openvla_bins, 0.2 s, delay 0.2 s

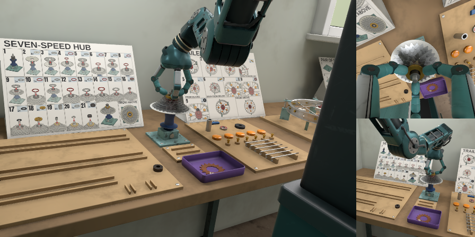R -18 -67 927, -11 94 31, 93 21 -31, 34, tips 0 -26 136, 22 12 136, -21 12 137. Base. Camera 367, 11 -94 -32

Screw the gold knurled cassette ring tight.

128 127 128 122 177 145 53 128 124 130 134 131 130 122 132 132 128 128 128
